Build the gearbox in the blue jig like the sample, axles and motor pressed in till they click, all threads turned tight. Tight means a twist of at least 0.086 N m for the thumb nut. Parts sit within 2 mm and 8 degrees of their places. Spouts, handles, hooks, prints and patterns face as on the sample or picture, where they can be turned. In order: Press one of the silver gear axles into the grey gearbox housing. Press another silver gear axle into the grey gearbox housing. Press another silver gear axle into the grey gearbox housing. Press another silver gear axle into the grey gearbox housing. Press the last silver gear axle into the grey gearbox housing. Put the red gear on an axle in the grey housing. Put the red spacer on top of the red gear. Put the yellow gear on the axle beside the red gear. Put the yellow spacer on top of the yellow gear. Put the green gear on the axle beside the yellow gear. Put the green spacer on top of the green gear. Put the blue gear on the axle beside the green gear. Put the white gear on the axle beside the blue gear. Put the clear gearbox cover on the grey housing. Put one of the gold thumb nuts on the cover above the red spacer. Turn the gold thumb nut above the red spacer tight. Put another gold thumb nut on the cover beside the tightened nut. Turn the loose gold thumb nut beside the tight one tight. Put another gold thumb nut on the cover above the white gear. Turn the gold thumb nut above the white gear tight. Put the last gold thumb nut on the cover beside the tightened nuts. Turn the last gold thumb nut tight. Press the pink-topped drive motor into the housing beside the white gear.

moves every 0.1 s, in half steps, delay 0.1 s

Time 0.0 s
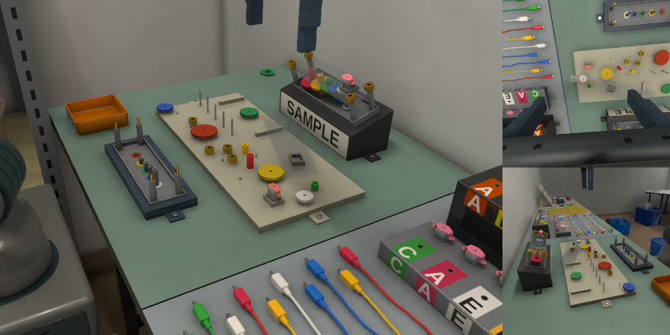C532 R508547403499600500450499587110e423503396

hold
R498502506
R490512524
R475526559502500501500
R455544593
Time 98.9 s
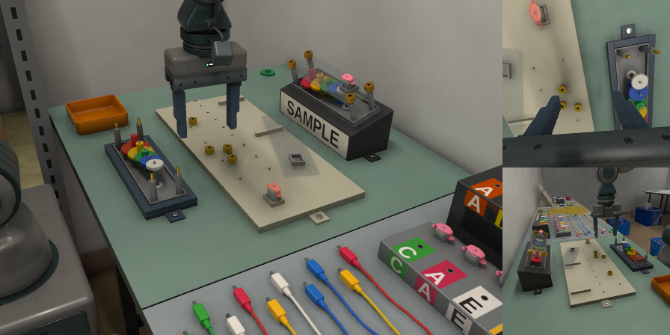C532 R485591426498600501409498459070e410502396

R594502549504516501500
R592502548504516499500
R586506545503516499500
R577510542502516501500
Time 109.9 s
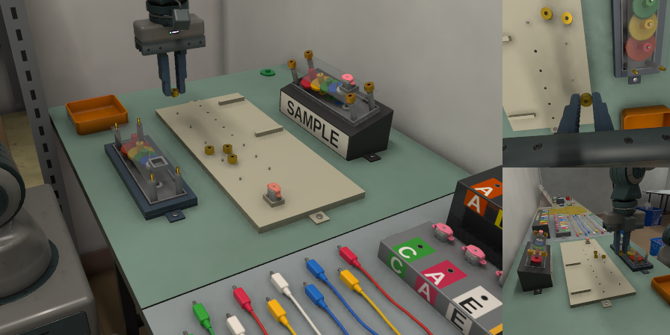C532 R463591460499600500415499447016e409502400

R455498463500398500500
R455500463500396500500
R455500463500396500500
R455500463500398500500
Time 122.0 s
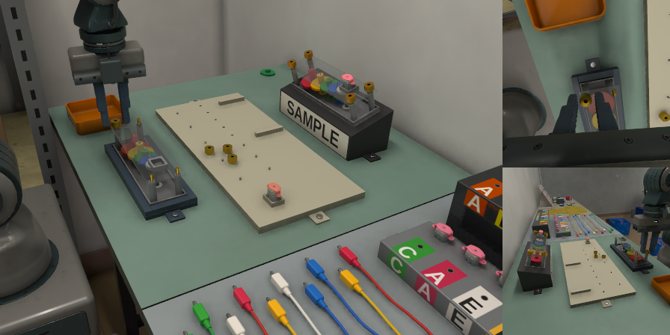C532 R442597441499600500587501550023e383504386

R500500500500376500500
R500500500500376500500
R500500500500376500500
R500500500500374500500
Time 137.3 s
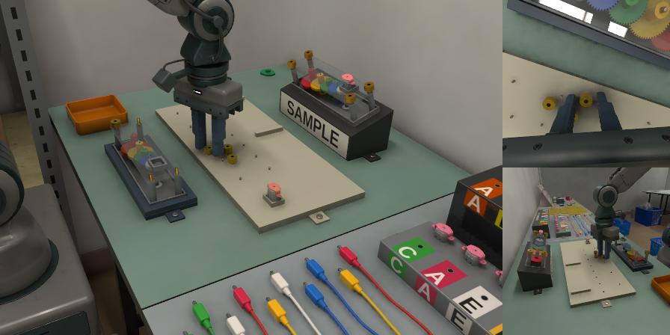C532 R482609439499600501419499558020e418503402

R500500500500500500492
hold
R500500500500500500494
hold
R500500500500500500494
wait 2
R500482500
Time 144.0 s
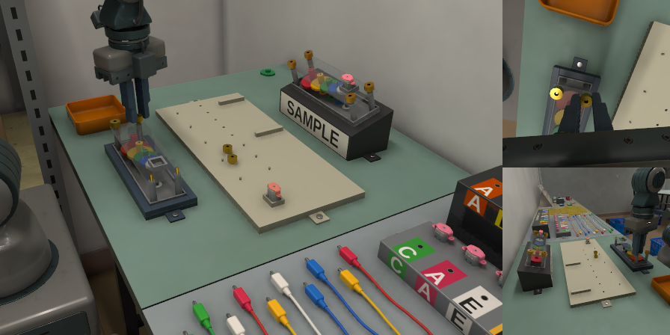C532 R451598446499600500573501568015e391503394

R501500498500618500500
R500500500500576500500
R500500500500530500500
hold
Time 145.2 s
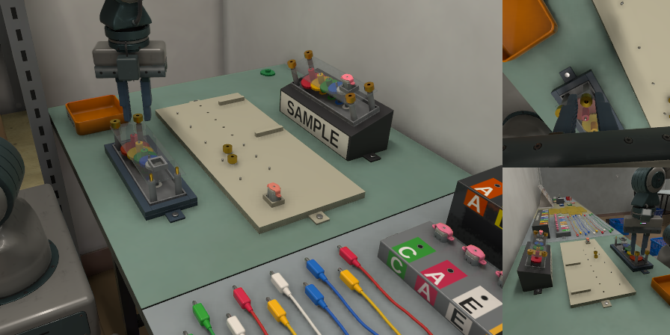C532 R451598446499600500598501521023e389503396

R500496500500380500500
R502498501500376500500
R500500500500376500500
R499500502500374500500
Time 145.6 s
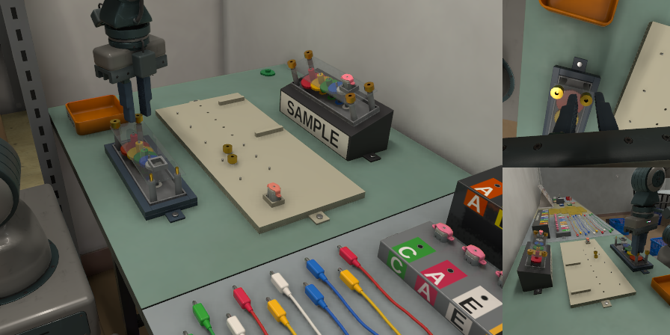C532 R451597446499600500557500582023e391503393

R500500500500374500500
R500500500500374500500
R500500500500374500500
R500500500500376500500
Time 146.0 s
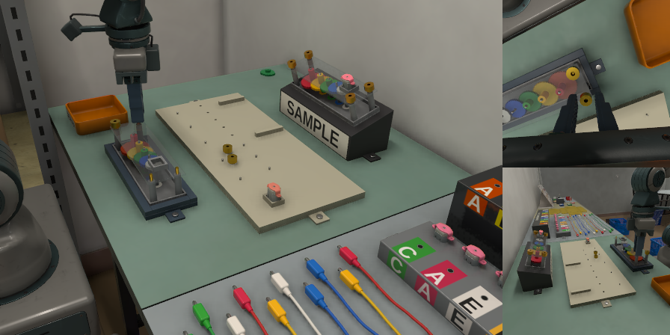C532 R451597446499600500470500596023e393502391

R500500500500376500500
R500500500500374500500
R500500500500374500500
R500500500500374500500
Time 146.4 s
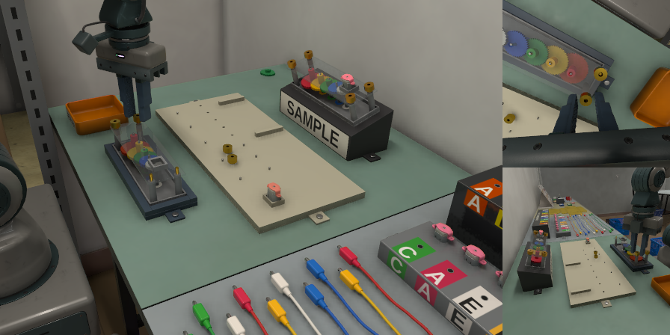C532 R451597446499600500407499536023e395502389

R500500500500376500500
R501500498500376500500
R501500498500374500500
R500500500502374501500
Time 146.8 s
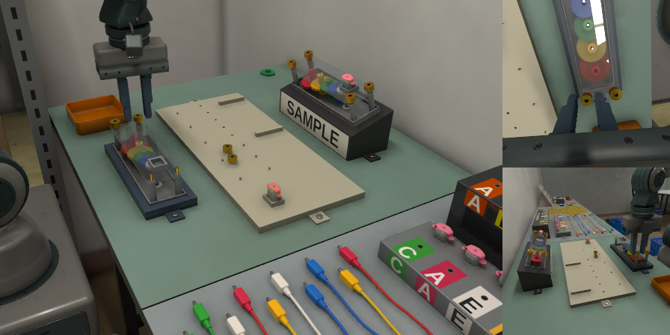C532 R451597446499600499413499450023e397502388

R500502500502374501500
R500502500500376500500
R500502500501376498500
R500500500501382498500
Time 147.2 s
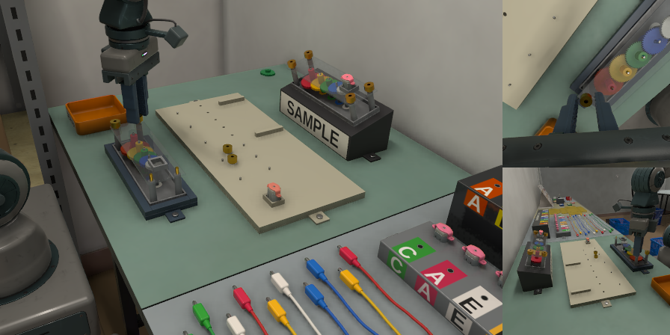C532 R451598446499600500496500400023e399502386

R500500500500424500500
R500500500500470500492
hold
hold
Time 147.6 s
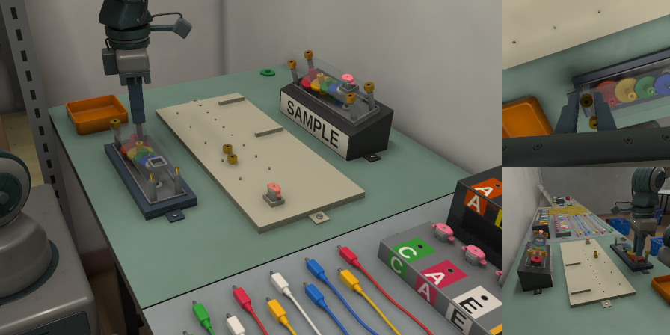C532 R451598446499600500530500405016e400502385

R500500500500500500493
hold
R500500500500500500493
R500500500500510500500
R500500500500550500500
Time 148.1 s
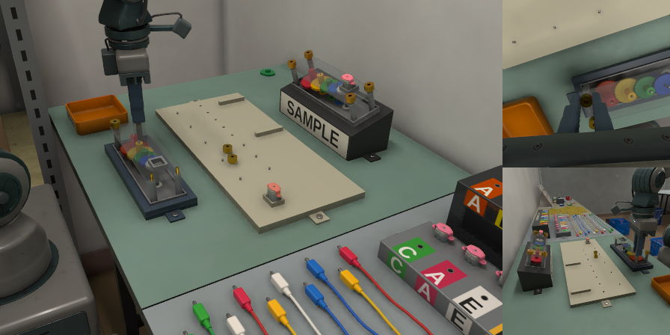C532 R451598446499600500530500405015e400502385

R500500500500596500500
R500500500500620500500
R500500500500624500500
R500500500500624500500
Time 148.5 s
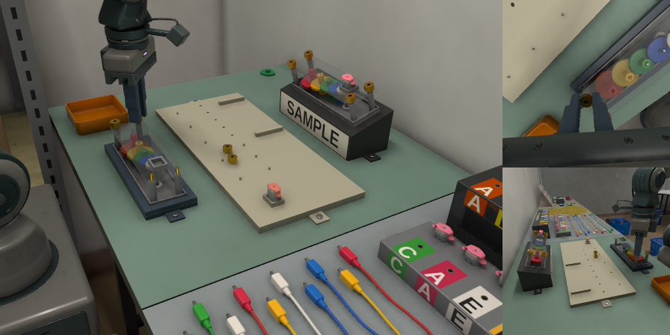C532 R451598446499600500474500403015e399502386

R499500502500626500500
R499500502500626500500
R499500502502626501500
R499500502502626501500
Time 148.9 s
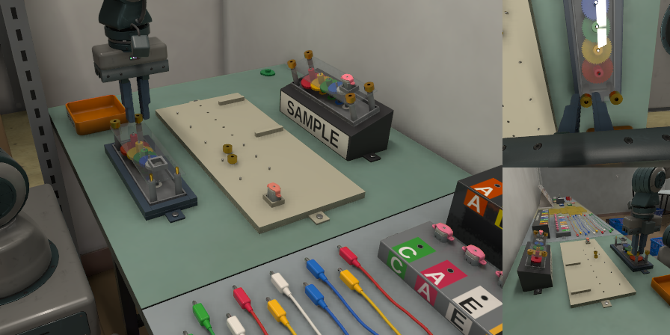C532 R451598446499600499408499460015e397502388

R499500502500626500500
R499500502500624500500
R499500502500624500500
R501500503502626501500
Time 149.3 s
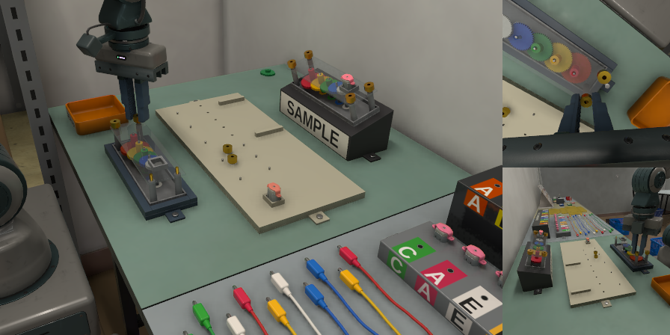C532 R450598446499600499412500547015e395502389

R502500501502626501500e485500514
R502500501500626500500
R500500500500626500500
R500500500500624500500
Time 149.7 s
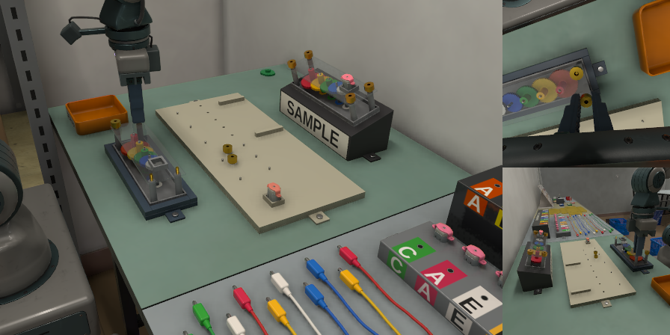C532 R451598446499600500482500598015e393502392

R500500500500624500500
R500500500500626500500
R500500500500626500500
R500500500500626500500
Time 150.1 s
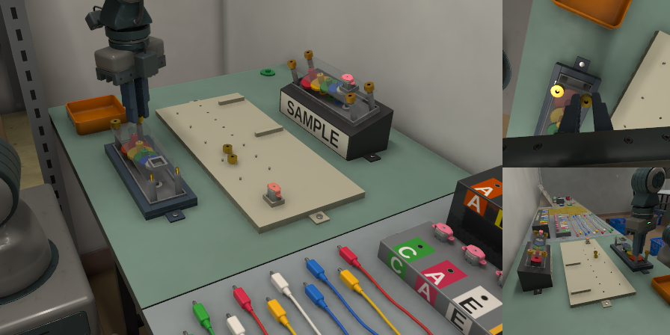C532 R451598446499600500565501576015e391503394

R500500500500618500500
R500500500500576500500
hold
R501500498500504500500
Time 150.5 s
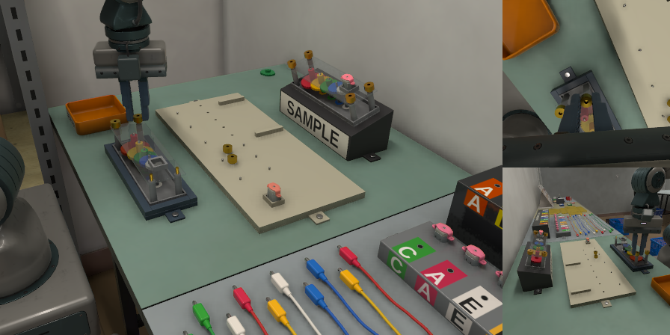C532 R451598446499600500600501509015e389503396

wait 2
R500500500
R500500500500500500510
R500500500500500500508
hold
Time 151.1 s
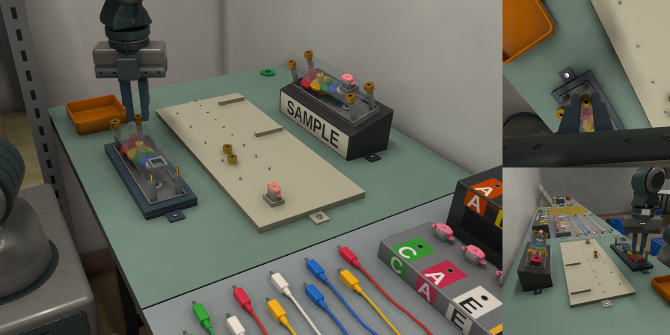C532 R451598446499600500600501507023e388503396

hold
R500498500500472500500
R500498500500426500500
R500496500500390500500
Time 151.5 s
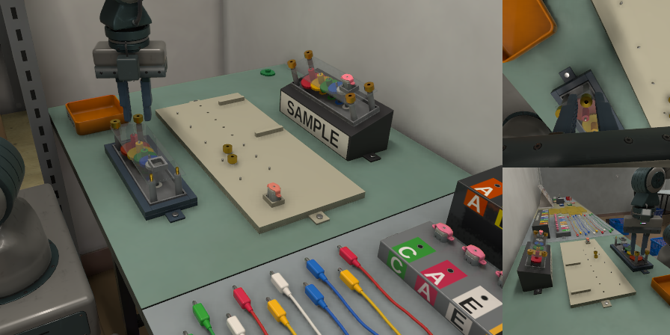C532 R451598446499600500599501514023e389503396

R500498500500376500500
R500500500500374500500
R500500500500376500500
R500500500500376500500
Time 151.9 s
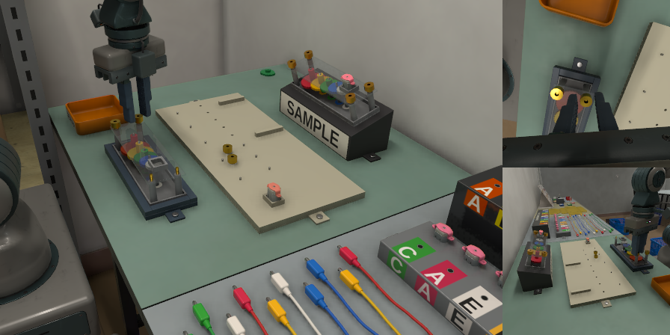C532 R451597446499600500556500583023e391503393

R500500500500374500500
R500500500500374500500
R500500500500374500500
R500500500500376500500
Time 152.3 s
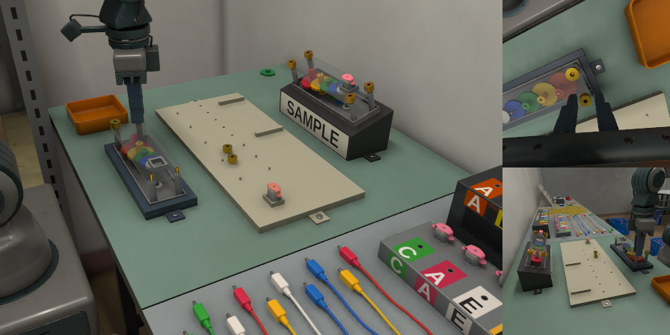C532 R451597446499600500471500596023e393502391

R500500500500376500500
R500500500500374500500
R501500498500374500500
R501500498500374500500
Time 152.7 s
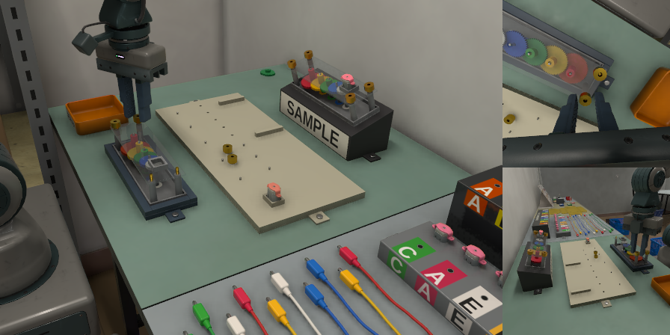C532 R451597446499600500407499537023e395502389

R500500500500374500500
R500500500500376500500
R500500500501376498500
R500500500501374498500
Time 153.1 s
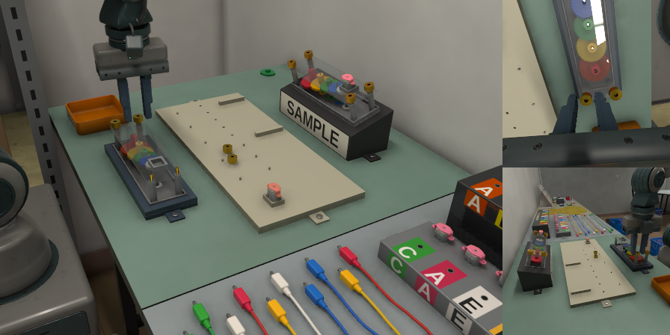C532 R451597446499600500413499450023e397502388

R500502500500374500500
R500502500500376500500
R500502500500376500500
R500500500500402500500
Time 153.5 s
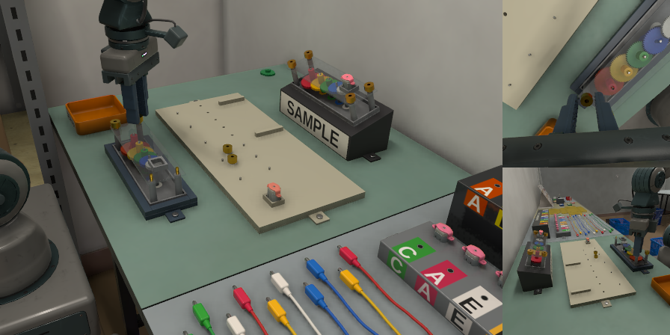C532 R451598446499600500485500401023e399502386

R500500500500448500500
R501500498500484500492
hold
R500500500500502500493
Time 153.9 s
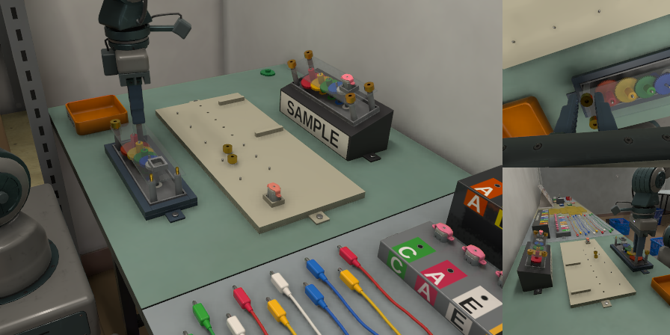C532 R451598446499600500530500405016e400502385

hold
R500500500500528500493
R500500500500574500500
R500500500500610500500
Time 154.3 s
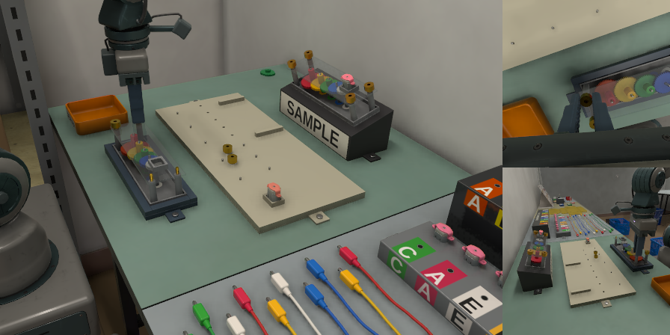C532 R451598446499600500523500403015e400502385

R500500500500624500500
R500500500500626500500
R500500500500626500500
R500500500500624500500
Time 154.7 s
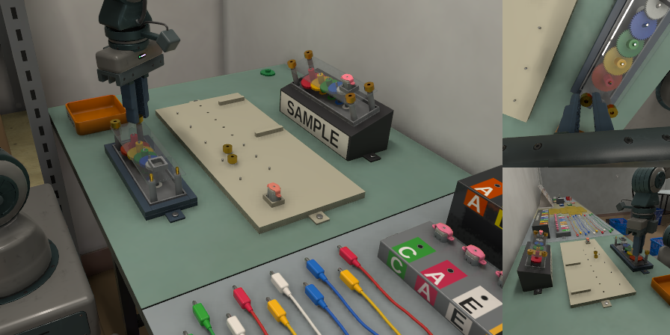C532 R451598446499600500443499418015e398502387

R500500500500624500500
R500500500500626500500
R500500500500626500500
R500500500500626500500
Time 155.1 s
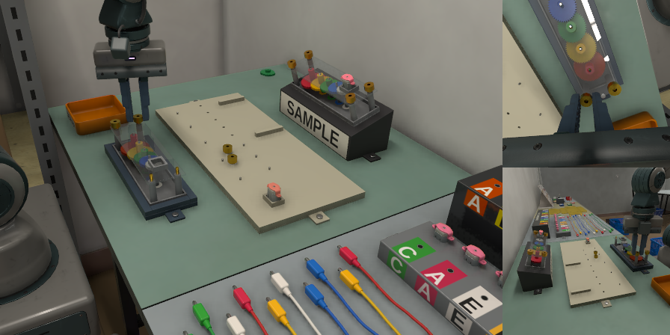C532 R451598446499600500400499493015e396502388

R500500500500624500500
R500500500500624500500
R500500500500626500500
R500500500500626500500
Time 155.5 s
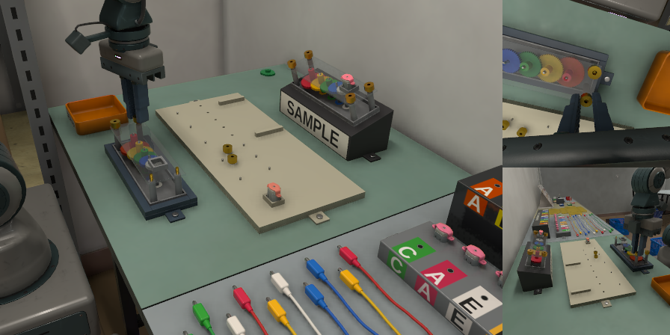C532 R451598446499600500432500573015e395502390

R500500500500626500500
R500500500500624500500e485502514
R500500500500624500500
R500500500500626500500
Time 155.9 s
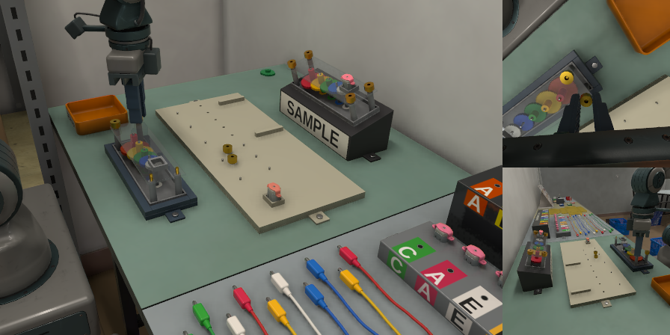C532 R451598446499600500515500599015e393502392

R500500500500626500500
R500500500500626500500
R500500500500626500500
R500500500500598500500
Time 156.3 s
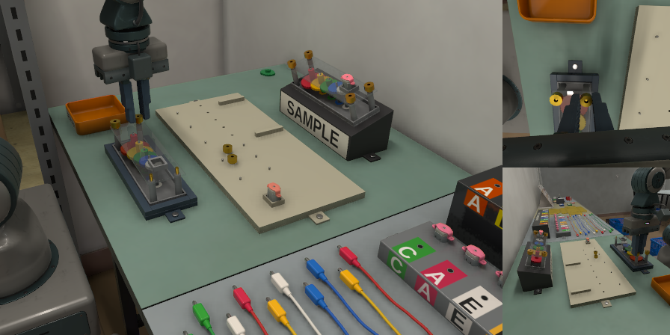C532 R451598446499600500587501550015e390503395

R500500500500550500500
hold
hold
R502500501500500500510
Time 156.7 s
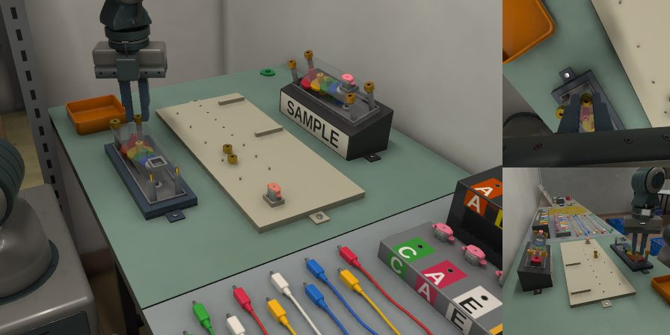C532 R451598446499600500600501507015e389503396

R502500501500500500507
hold
hold
R500500500500492500500
